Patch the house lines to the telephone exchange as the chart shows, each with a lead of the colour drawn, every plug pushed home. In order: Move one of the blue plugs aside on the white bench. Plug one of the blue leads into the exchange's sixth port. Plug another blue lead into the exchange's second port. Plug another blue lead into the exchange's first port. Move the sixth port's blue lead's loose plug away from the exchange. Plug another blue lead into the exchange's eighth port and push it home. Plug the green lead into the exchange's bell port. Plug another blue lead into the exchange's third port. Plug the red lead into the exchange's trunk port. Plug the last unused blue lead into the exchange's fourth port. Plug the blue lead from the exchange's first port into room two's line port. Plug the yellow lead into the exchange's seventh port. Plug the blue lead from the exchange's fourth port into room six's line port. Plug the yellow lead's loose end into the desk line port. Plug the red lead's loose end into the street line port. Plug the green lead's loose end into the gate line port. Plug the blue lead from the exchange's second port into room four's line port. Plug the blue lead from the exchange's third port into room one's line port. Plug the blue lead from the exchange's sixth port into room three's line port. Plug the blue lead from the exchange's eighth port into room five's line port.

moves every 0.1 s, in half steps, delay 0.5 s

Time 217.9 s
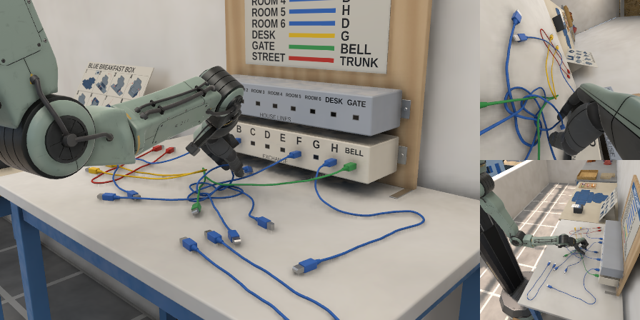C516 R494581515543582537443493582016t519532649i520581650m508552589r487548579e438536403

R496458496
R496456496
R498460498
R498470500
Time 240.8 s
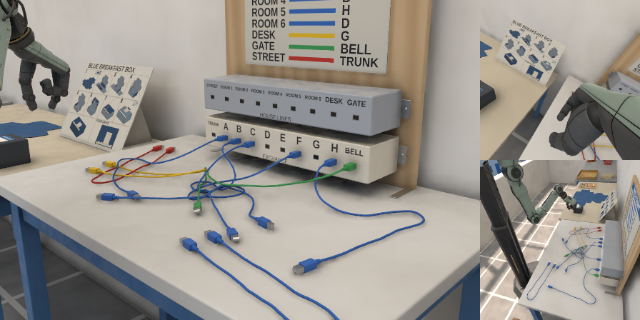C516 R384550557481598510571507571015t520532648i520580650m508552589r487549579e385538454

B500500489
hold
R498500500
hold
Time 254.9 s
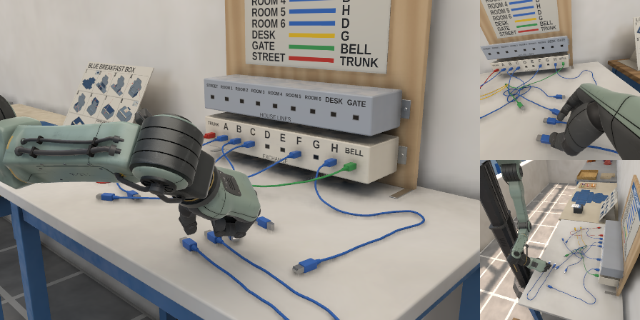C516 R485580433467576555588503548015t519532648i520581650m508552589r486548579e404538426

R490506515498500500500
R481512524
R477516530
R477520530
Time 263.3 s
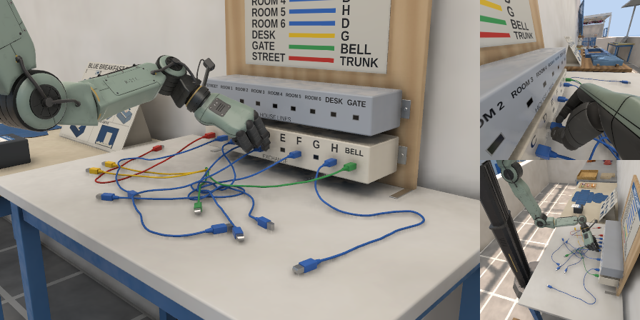C516 R510573535547578541567499426002t521542648i521571649m509554576r486552568e410534462

R507500511500504500500t506534484
R509502513500504500500
R512504517500506500500
R514504522
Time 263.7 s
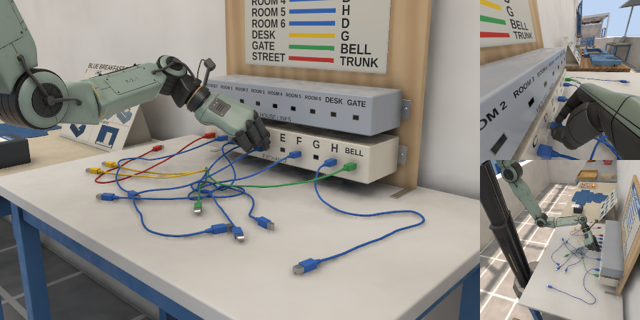C516 R510574536548578541565499424000t521544648i521571649m509553577r486551569e410533463

R512504521502502500500
R508506517t505534484i507464482
R507504509500496500500
R506502501500490500500
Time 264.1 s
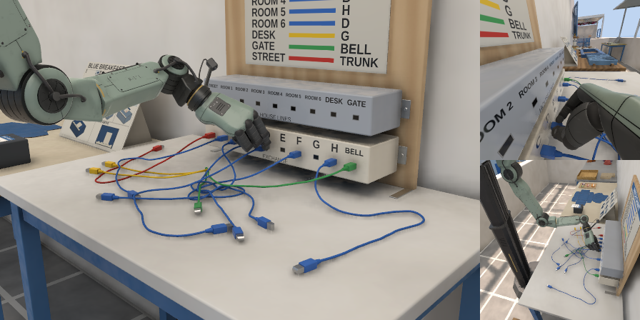C516 R510573537550578538561499421000t519545647i521571649m509554576r486552568e412532467

R506502501
R504502502500496500500
R506502503
R506502503
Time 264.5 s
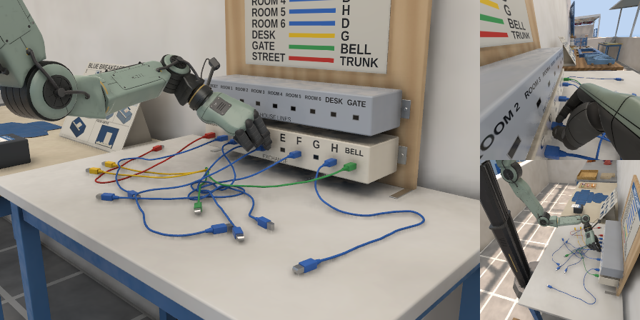C516 R511573538551578537560499420000t519545647i521572649m509554576r486552568e413531468

Rt503527489i505472488
R504502502t501509497i501490497
R502500500t500499500i500501500
R500502500
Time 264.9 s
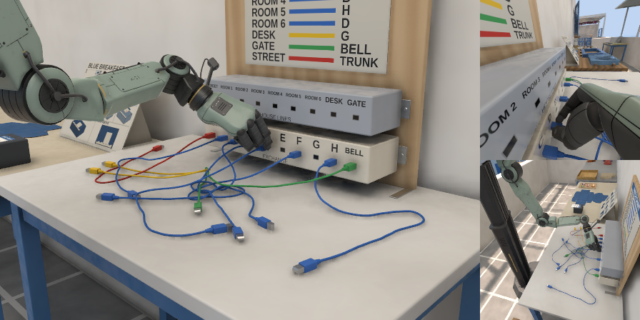C516 R511573537549578539564499423000t519545647i522571649m509554576r486552568e412532466

Ri500501500
R498500500t500500499
R498498498t500498500i500502500
R493484493t500491500i499507500m500498503r500498503
R485470486t501489501i499509500m500499504r500499506
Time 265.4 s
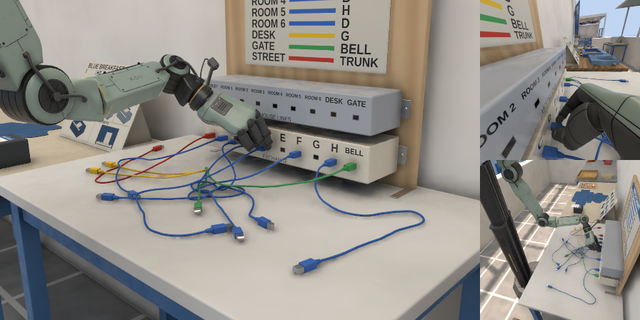C516 R511573537549578540564499423002t519542648i521573650m509554576r486552568e412532466

R476462483498500502500t500492501i499505500m499499509r500499506
R472460483496496504500t500497501m499499509r500499507
R463468484489488507500i500498500m500498505r500499505
R453482485481482510500t500501500m500499504r500498505
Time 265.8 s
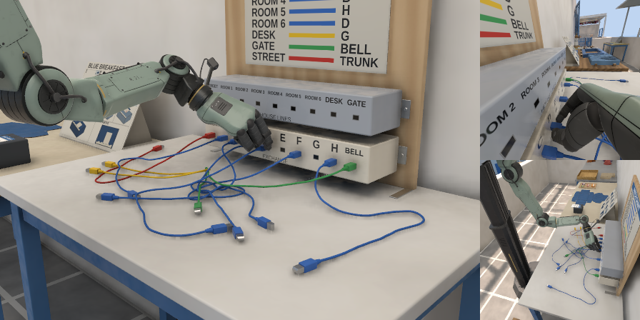C516 R511573537549578540564499423005t519541647i521575650m509554576r486552568e412532465

R441496488470472515500m500500503
R429510491460464518500
R420516492454458517500m500501502
R419518490450456517500m500501501
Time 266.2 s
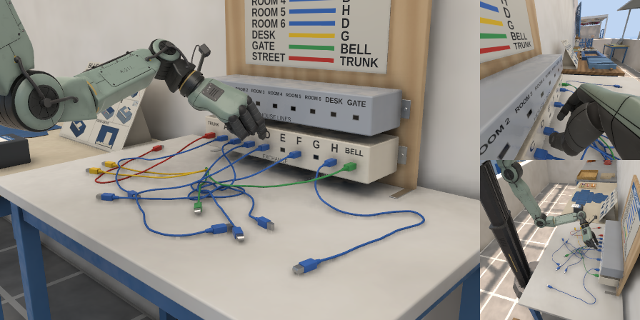C516 R504564533545581538567498426016t519531649i520581650m508552586r486550577e408535461

R419520488448456515500
R419522486446456513500
R417522481447456509500
R418522479447458507500
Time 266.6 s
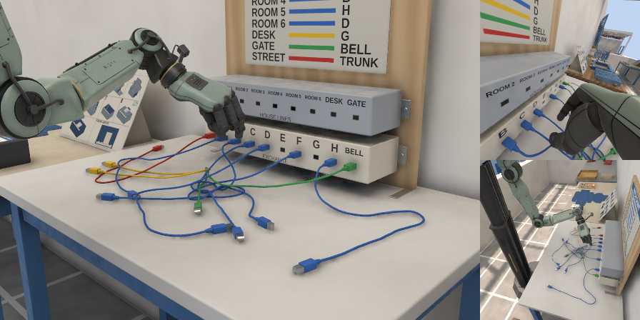C516 R490565530529592525582490444015t519532649i520580650m508551589r486548580e404536457

R420524478445458504500
R422526476445458504500
R422526472445458502500
R425526470448458499500
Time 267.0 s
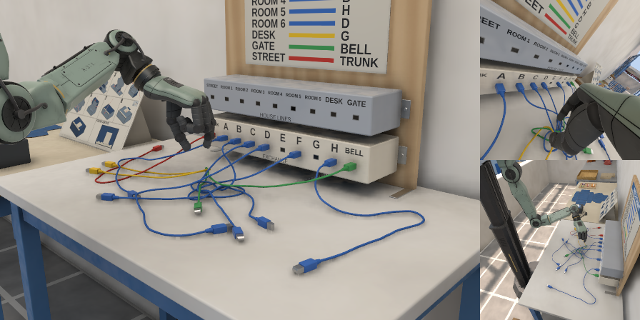C516 R469570524517598490597481485015t519532649i520580650m508552589r486548580e397538452

R429526471450462495500
R436526473457466491500
R452520479467474493500
R467514485479484494500
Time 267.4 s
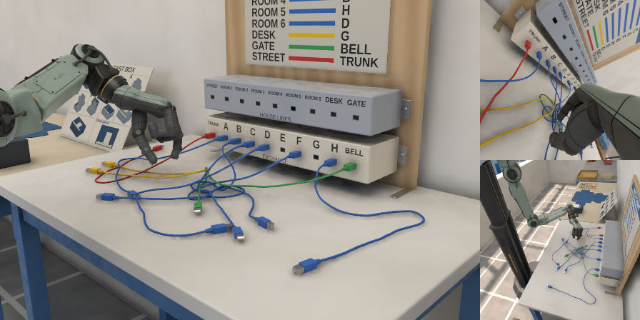C516 R454574518523589461597483519015t519532649i520580650m508552589r486548580e394539448

R485508492490494497500
R496504498
R500500500500500502500
hold
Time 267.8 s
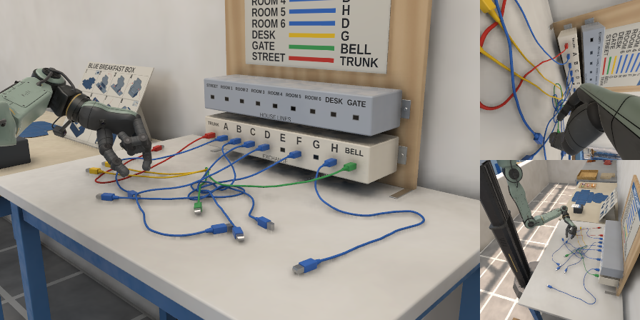C516 R440579511543569442586490551015t519532649i520580650m508552589r486548580e390539441

R500500502
R500502500t500501500
R505510492500498500500i500499500
R509518487t501506499i501494499m500500498r500500499
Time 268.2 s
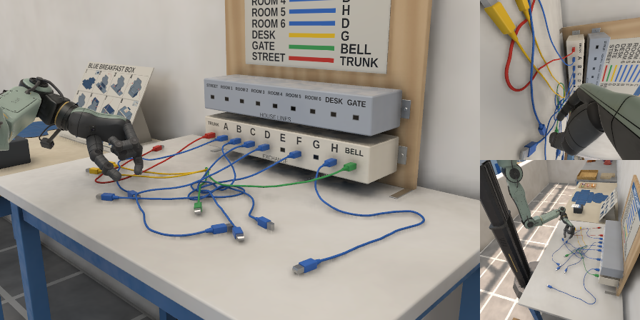C516 R438580509547564439583492555015t519532649i520580650m508552589r486548580e390540438

R512522485500498502500t500501500i500498500m500501500r500500501
R509522487500496502500t500504499i500497499r500500499
R507522491t499498501i499502501m500500501r500500501
R502522496t500503500i500497500r500500499
R500522498t501508498i501492498m500500496r500500497
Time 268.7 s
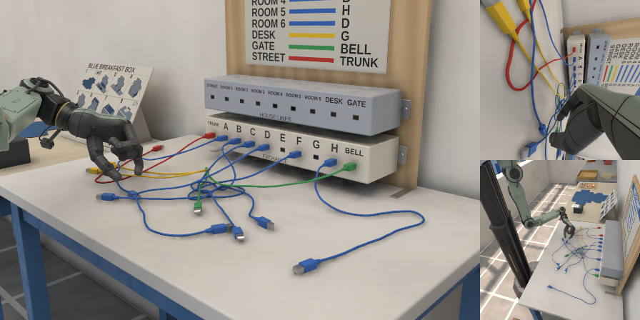C516 R438581508547564440582492556014t520533649i521580650m508552589r486548580e390540437

R500518500t500499500i500501500m500500501r500500501
R500510500r500500501
R500504500t499494501m500500502
Rt501495501
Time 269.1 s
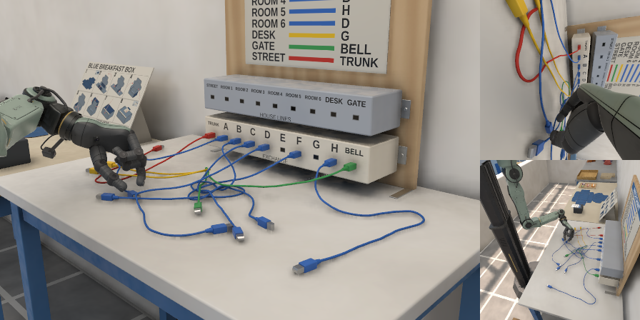C516 R440586506548564440581493558010t520536648i521577649m508553589r486548579e390540434

Rt502495501
Rt502494501
R500502498t502493501i499502500
R499506494t503493501
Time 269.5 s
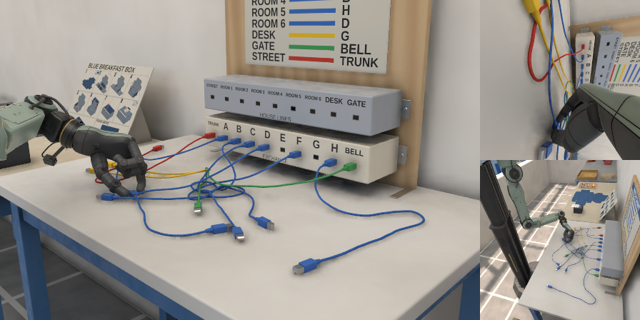C516 R440589506548564440581493558007t519538648i521576650m508552589r486548579e390540435

hold
Ri500501500
Rt505494501
Rt506494502
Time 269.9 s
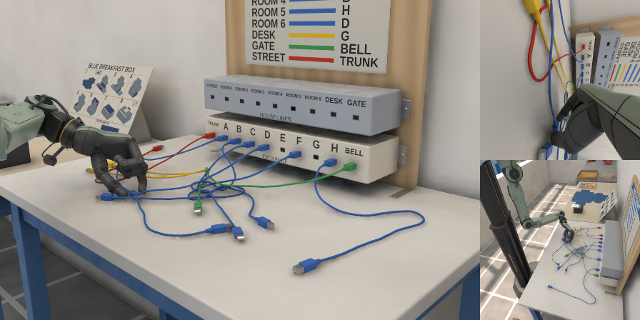C516 R440589506548564440581493558012t518535648i521578650m508553589r486548579e390540435

Rt505495502
Rt503502501i500496500
R500506496t503504500
Rt503505500i501495500
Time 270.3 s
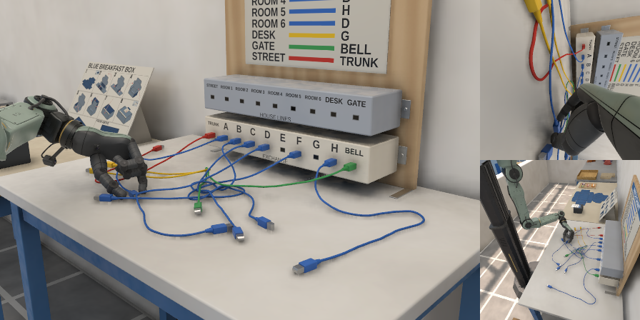C516 R440590505548564440581493558014t517533648i520580650m508553589r486548579e390540434

Rt503505500i500495500
Rt503505500
Rt503506500i501494500
Rt503506500i501493500
Rt503506500i501492500
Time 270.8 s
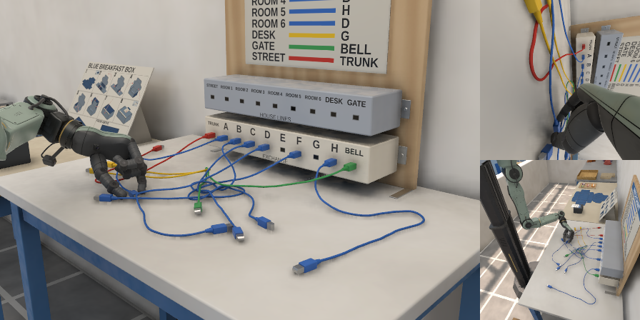C516 R440590505548564440581493558011t516534649i521577650m508553589r486548579e390540434

Rt502506500i501491499
Rt502502500
Rt503507498i502488496m500500499r500500499
Rt503512496i503483494m500500496r500500496
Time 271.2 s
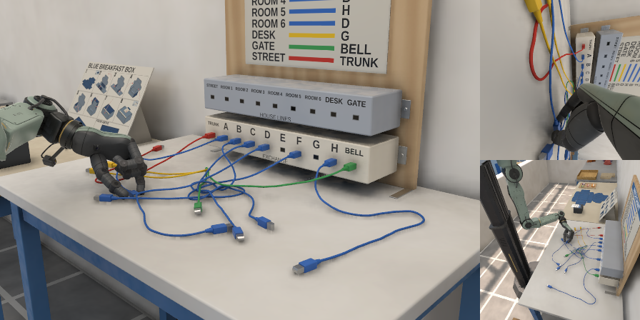C516 R440590505548564440581493558007t517538649i521575651m508553589r486548579e390540434

Rt504516494i504479492
Rm500500496r500500496
Rt503515495m500500496r500500497
Rm500500496r500500497
